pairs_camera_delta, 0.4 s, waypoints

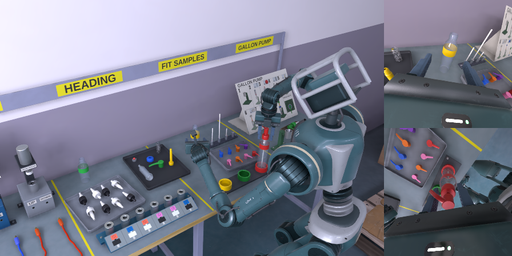R 340 41 1603, 0 86 51, 98 12 -19, 44. L 17 62 1703, -8 -29 95, 100 -4 7, 76. Base. Camera 1052, 0 -86 -51

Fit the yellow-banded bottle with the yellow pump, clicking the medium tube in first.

R: position x=+0 y=-21 z=-13 rotation rx=-0.3 ry=+0.7 rz=+0.3 | L: position x=+0 y=-1 z=-1 | base forward=+0 left=+0 turn_left=+0.0
